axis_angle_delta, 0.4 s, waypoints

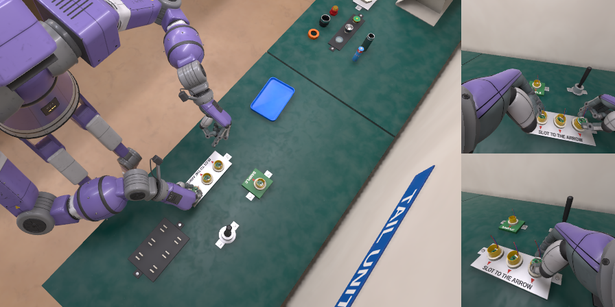R 488 110 54, -4 52 -85, 100 6 -1, 6, tips 15 32 124, 15 63 126, 7 43 68, -10 42 60. L 453 247 136, 23 -56 -80, -91 -41 2, 0, tips 21 -44 81, 17 -48 125, 6 -43 75, -10 -40 66. Base. Camera 730 -87 1128, -20 32 -93, 78 62 5

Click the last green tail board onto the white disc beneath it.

right position: -0.1 0.2 -0.2; gripper: 0.0; thumb: 0.1 0.6 -0.2; index: 0.1 -0.6 -0.2; middle: 0.0 0.0 0.0; ring: 0.0 0.0 0.0
left position: 0.0 0.0 0.0; thumb: 0.0 0.0 0.0; index: 0.0 0.0 0.0; middle: 0.0 0.1 0.0; ring: 0.0 0.0 0.0
base: 0.0 0.0 0.0
